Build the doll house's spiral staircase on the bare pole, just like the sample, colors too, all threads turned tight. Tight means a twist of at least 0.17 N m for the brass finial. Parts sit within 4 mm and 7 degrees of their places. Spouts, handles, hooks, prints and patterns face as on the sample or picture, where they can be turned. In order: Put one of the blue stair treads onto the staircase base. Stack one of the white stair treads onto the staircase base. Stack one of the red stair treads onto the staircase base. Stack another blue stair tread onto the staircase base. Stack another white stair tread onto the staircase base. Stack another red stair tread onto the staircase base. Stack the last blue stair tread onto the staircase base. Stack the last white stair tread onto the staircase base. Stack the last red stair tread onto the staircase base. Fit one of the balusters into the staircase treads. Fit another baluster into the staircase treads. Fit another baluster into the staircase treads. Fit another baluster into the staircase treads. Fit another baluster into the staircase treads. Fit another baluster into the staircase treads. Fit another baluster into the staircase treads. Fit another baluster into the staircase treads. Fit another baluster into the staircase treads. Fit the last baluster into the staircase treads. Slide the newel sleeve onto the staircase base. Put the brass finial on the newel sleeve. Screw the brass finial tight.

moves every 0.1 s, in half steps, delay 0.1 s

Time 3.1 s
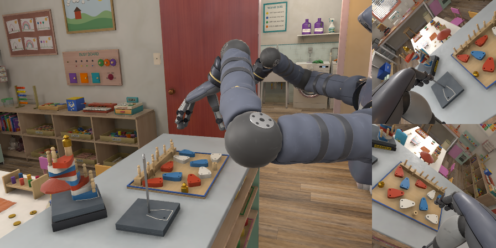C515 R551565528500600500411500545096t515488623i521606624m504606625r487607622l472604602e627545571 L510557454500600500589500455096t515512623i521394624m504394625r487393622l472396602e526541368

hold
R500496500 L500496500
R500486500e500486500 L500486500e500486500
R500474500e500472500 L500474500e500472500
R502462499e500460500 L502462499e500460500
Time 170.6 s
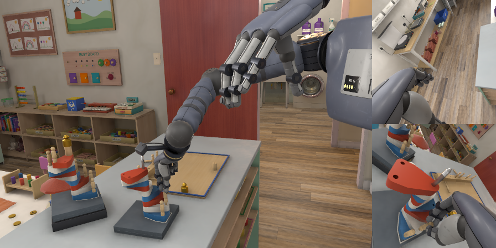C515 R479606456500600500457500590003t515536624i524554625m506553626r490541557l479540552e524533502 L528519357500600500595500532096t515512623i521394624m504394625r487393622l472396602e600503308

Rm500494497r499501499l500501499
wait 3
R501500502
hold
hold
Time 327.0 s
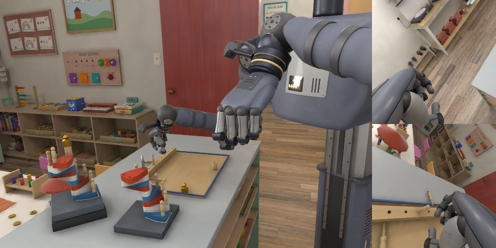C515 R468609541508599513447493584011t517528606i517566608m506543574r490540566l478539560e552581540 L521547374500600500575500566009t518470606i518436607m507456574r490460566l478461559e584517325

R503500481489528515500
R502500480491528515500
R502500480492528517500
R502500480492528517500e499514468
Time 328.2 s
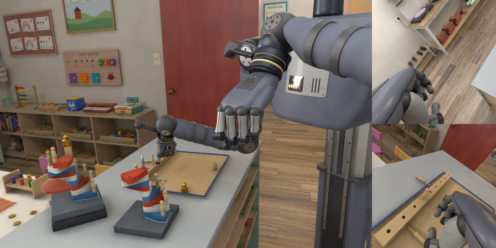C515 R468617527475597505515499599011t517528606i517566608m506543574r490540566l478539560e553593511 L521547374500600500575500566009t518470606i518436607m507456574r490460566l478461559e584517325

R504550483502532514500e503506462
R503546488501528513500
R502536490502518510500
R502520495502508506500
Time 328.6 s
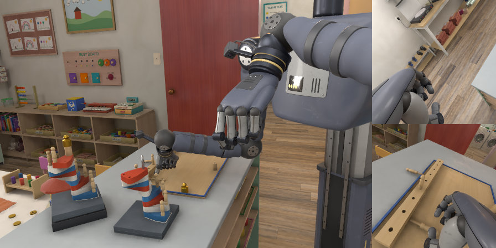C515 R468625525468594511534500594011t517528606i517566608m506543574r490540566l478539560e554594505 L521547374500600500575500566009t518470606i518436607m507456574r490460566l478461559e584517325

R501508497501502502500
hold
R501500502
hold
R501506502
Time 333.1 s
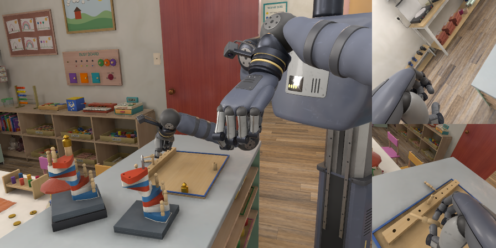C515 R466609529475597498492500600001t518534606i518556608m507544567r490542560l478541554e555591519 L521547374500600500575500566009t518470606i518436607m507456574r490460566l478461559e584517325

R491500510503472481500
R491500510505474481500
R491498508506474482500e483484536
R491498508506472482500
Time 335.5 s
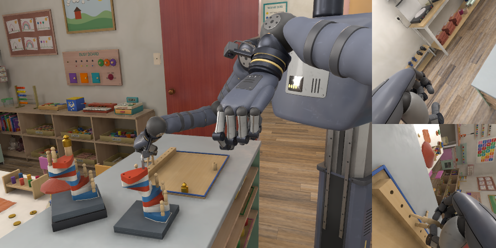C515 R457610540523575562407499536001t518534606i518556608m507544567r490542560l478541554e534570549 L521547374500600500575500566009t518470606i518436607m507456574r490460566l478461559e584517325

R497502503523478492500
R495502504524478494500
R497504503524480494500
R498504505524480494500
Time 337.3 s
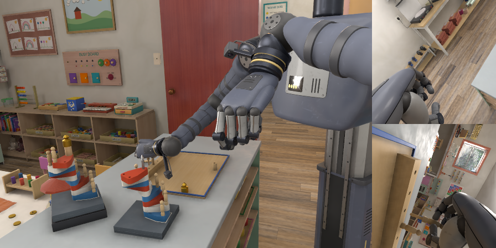C515 R455611544494537593400499494001t518534606i519556608m507544567r490542560l478541554e532563555 L521547374500600500575500566009t518470606i518436607m507456574r490460566l478461559e584517325

R499512498
R500512500
R500514500
R500516500
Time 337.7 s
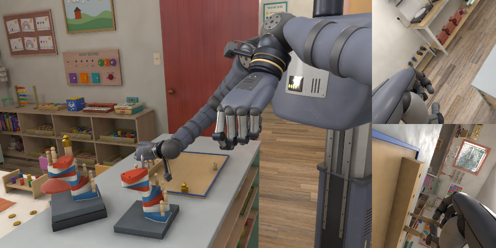C515 R454613543494537593400499494001t518534606i519556608m507544567r490542560l478541554e533565554 L521547374500600500575500566009t518470606i518436607m507456574r490460566l478461559e584517325

R502520499e498504494
R504524500
R501522502t502502499m500500501l501500501
R500516500t503503499i501497499l501500500
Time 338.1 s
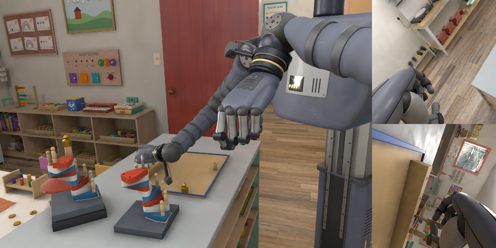C515 R454616543494537593400499494000t517535606i519556608m507544567r490542560l478541554e532565553 L521547374500600500575500566009t518470606i518436607m507456574r490460566l478461559e584517325

Rm500500499
R502504499t502504499i501496499m500501498r499500499l500500499
Ri500496498r499500498l500500499
Rm500501498l500500499
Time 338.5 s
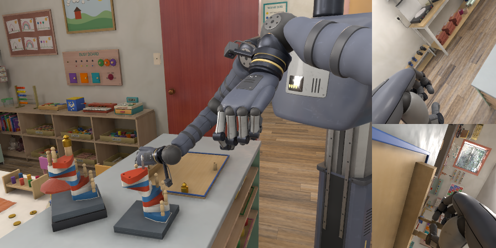C515 R454618543494537593400499494000t518535606i519556608m507544566r490542559l479541554e533566552 L521547374500600500575500566009t518470606i518436607m507456574r490460566l478461559e584517325

Rr500501499
hold
R501498502
R501492502500502500500
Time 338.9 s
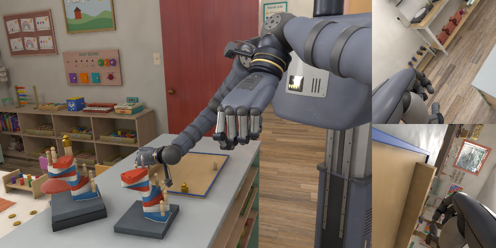C515 R455618543494537593400499494001t519535606i519556608m507545565r490542558l478541553e533566552 L521547374500600500575500566009t518470606i518436607m507456574r490460566l478461559e584517325

R500484500500516500500t500503498
R499478498500530500500t500502499i501497499m500499501
R500476496502536499500m500499502r500499501l500500501
R502478495502534499500r500499502
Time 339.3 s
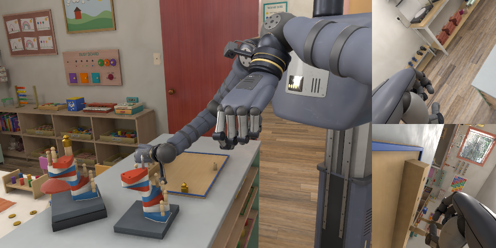C515 R455615543508537593400499509001t519534606i519556608m507544565r490542558l478541553e531568549 L521547374500600500575500566009t518470606i518436607m507456574r490460566l478461559e584517325

R501488497500522500500i500498499m500500502
hold
hold
hold
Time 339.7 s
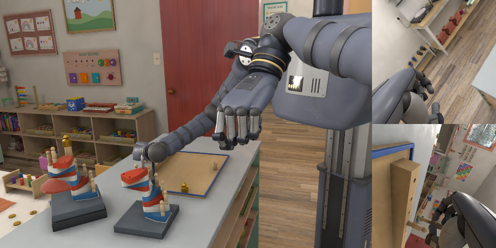C515 R456612543520537591402500522001t519534606i519556608m507544567r490541560l478541554e528571544 L521547374500600500575500566009t518470606i518436607m507456574r490460566l478461559e584517325

hold
hold
R501498497
hold
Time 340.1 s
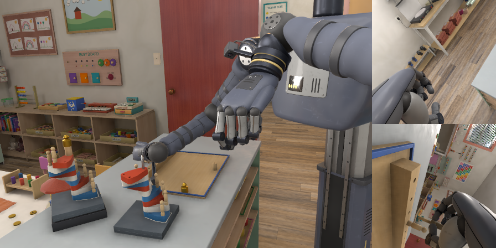C515 R456612543520537591402499522001t519534606i519556608m507544567r490541560l478541554e528571544 L521547374500600500575500566009t518470606i518436607m507456574r490460566l478461559e584517325

hold
R500500500
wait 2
R497510499
R497520499
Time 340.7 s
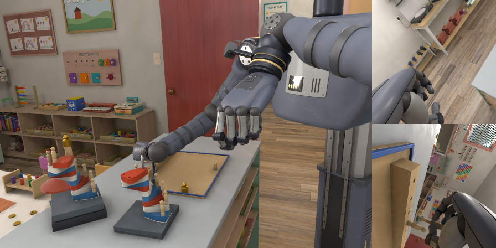C515 R456612542520537591402499522001t519534606i519556608m507544567r490541560l478541554e528571544 L521547374500600500575500566009t518470606i518436607m507456574r490460566l478461559e584517325

R497524499
R500522500
hold
R500504500
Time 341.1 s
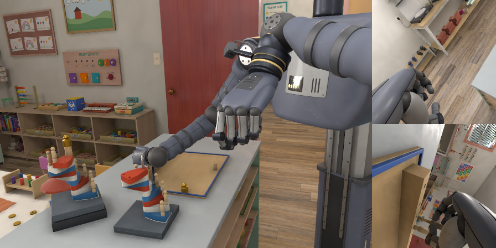C515 R455617542520536591402500522001t519534606i519556608m507544567r490541560l478541554e528573542 L521547374500600500575500566009t518470606i518436607m507456574r490460566l478461559e584517325

R500500500
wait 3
R502502499
R502506499
R502510499
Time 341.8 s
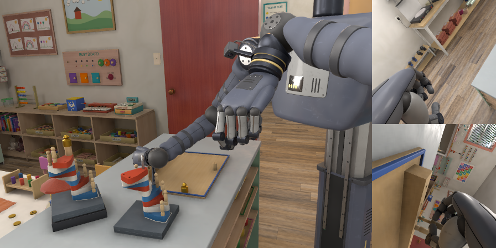C515 R455618542520537591402499522001t519534606i519556608m507544567r490541560l478541554e528573541 L521547374500600500575500566009t518470606i518436607m507456574r490460566l478461559e584517325

hold
R500502500
hold
hold
R500506500
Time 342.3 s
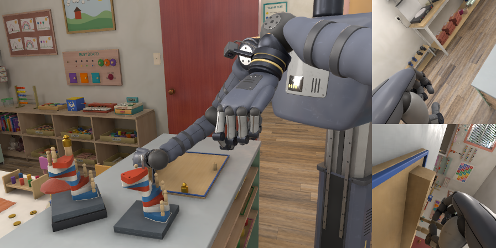C515 R456619542520537591402499522001t519534606i519556608m507544567r490541560l478541554e528574541 L521547374500600500575500566009t518470606i518436607m507456574r490460566l478461559e584517325

R500512500
R500516500
R500514500
hold
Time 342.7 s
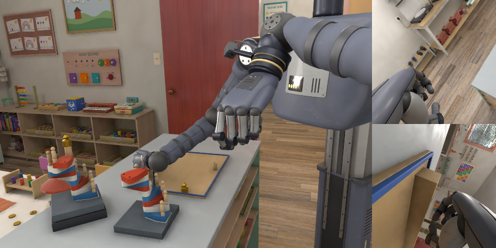C515 R455621542520536591402500522001t519534606i519556608m507544567r490541560l478541554e529575540 L521547374500600500575500566009t518470606i518436607m507456574r490460566l478461559e584517325

hold
R500500500
hold
Rt499502499l501500501
R500502500t500501500i500499500l500500501
R500504500t500499500i500501500l500500499
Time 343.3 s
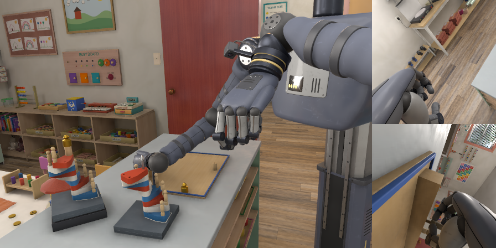C515 R455622542520537591402499522001t518534606i519556608m507544567r490541560l478541554e529575539 L521547374500600500575500566009t518470606i518436607m507456574r490460566l478461559e584517325

R500504500t501498500i500502500l500500499
Rt501496501i500504500
Rt500495500i499506500
Rt499494500i499509500m500500503r500500502l501499502
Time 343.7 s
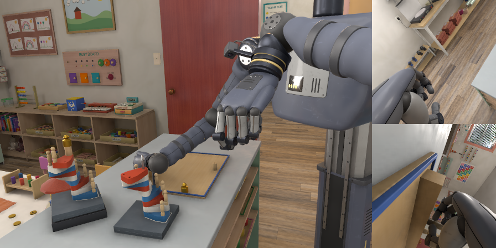C515 R455623542520537591402499522004t519532607i519558608m507544567r490541560l478541554e529575539 L521547374500600500575500566009t518470606i518436607m507456574r490460566l478461559e584517325

Ri499507499m500500505r500498503l501499504
Rt499498500m500500505r500498503
Rt499500500m500500504r500499503l500499504
Rl500500502
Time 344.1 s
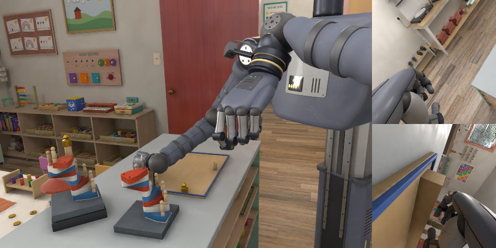C515 R455623542520537591402499522014t518527607i517567608m507544572r490540563l479540557e529575539 L521547374500600500575500566009t518470606i518436607m507456574r490460566l478461559e584517325

Rr500500502
Rr500501502l500500501
hold
hold
R502496499
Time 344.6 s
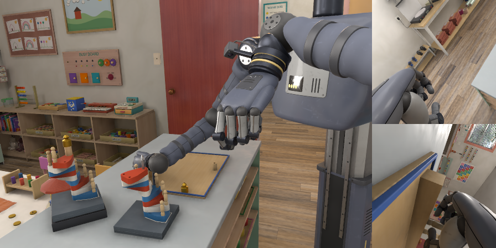C515 R455623542520537591402499522013t517527607i517567608m507544574r490540566l478539560e529575539 L521547374500600500575500566009t518470606i518436607m507456574r490460566l478461559e584517325

R502490499
R500482500
R500470500
R500458500
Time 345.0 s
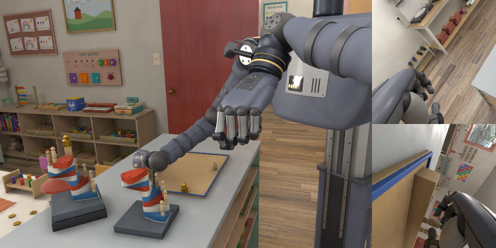C515 R455620542520537591402499521013t517527607i517567608m507544574r490540566l478539560e529574540 L521547374500600500575500566009t518470606i518436607m507456574r490460566l478461559e584517325

R500448500e492480521
R500448500500502500500t500501500e489478520
R499466503498504501500t500503499i500497499m500500499r500500498l501500499e493488509
R499488507496510502500t500501500i500499500m499500500r500499500l501500500
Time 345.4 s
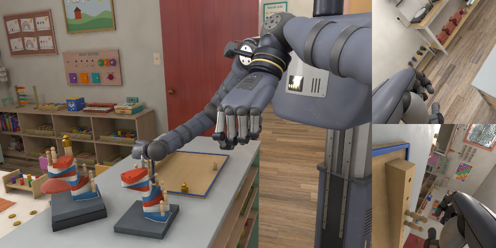C515 R455610542520537591402499522013t517528607i517567607m507544574r490541566l478539560e527571544 L521547374500600500575500566009t518470606i518436607m507456574r490460566l478461559e584517325

R497498512492516501500t500502499i500498499m500500499r500500499l500500499
R494500518486522504500t500499500i500500501m500500501r500500501l500500501
R492498523485528506500
R492496523483530507500i500501501
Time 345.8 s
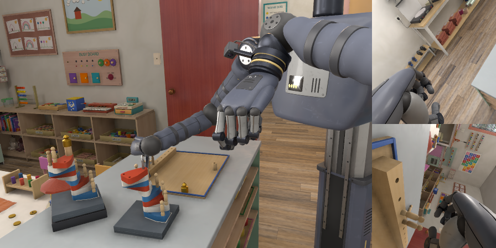C515 R455609546533545583407499538011t517529606i517566608m506544574r490540566l479539560e526571542 L521547374500600500575500566009t518470606i518436607m507456574r490460566l478461559e584517325

R492496523483530507500
R493498525484530509500
R493498525485530511500
R493496525485530511500
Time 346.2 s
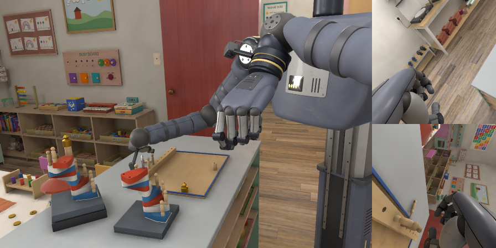C515 R454609550546556569417500555012t517528606i518566608m506544574r490540566l479539560e524572540 L521547374500600500575500566009t518470606i518436607m507456574r490460566l478461559e584517325

R494496526487530510500
R496498526488530512500
R496498526488530514500
R495496524488530514500
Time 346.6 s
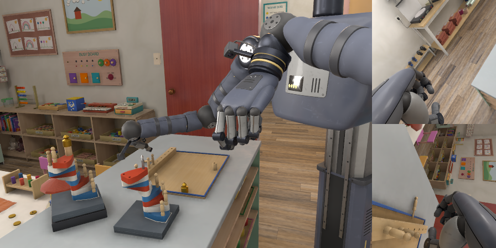C515 R453609554554566552431500573012t517528606i518566608m506544574r490540566l479539560e520572537 L521547374500600500575500566009t518470606i518436607m507456574r490460566l478461559e584517325

R495498524488530514500
R496498526489530515500
R496498526492530517500
R496496526494530516500
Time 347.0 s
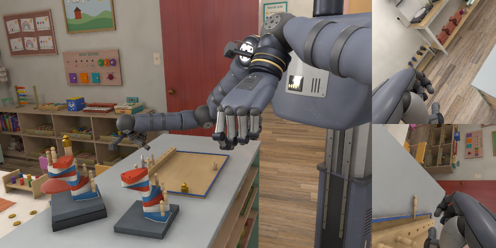C515 R452609559556576533450500586012t517528606i518566608m506544574r490540566l479539560e517571535 L521547374500600500575500566009t518470606i518436607m507456574r490460566l478461559e584517325

R498496525494530516500
R498496525494530518500
R498498525494530518500
R498498525494530518500
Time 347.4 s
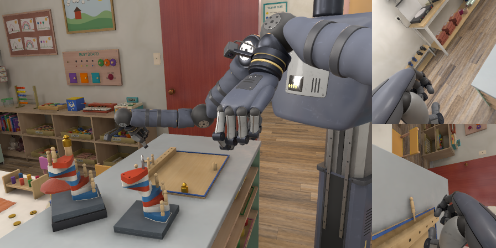C515 R451609564551585514473500596012t517528606i518566608m506544574r490540566l479539560e514570533 L521547374500600500575500566009t518470606i518436607m507456574r490460566l478461559e584517325

R498498525496528517500
R499498524499528518500
R499498524499530518500
R499500522499530518500
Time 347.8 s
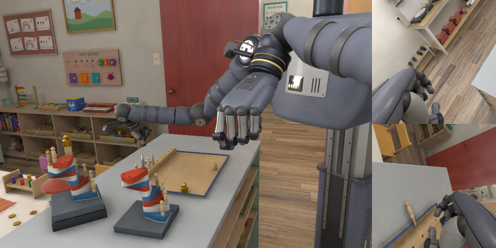C515 R451609569543590504492500600012t517528606i518566608m506544574r490540566l479539560e513569533 L521547374500600500575500566009t518470606i518436607m507456574r490460566l478461559e584517325

R499508522501530517500
R499520522501530519500
R499538522503530518500
R500554522504530516500
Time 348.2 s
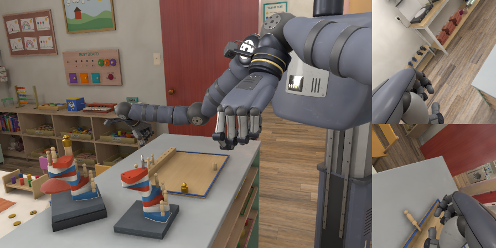C515 R450612573530595495515500599012t517528606i518566608m506544574r490540566l479539560e511568532 L521547374500600500575500566009t518470606i518436607m507456574r490460566l478461559e584517325

R500564520504528516500
R499562518504524516500
R499548513505518511500
R500528506502510506500
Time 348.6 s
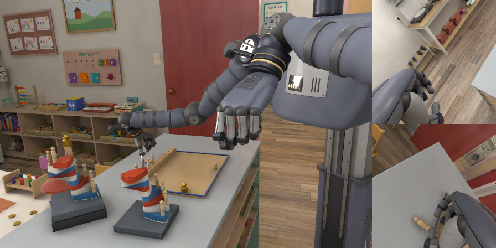C515 R449625577518598493534500594012t517528606i518566608m506544574r490540566l479539560e508567530 L521547374500600500575500566009t518470606i518436607m507456574r490460566l478461559e584517325

R501512502502504504500
hold
R500500500500500500500
hold
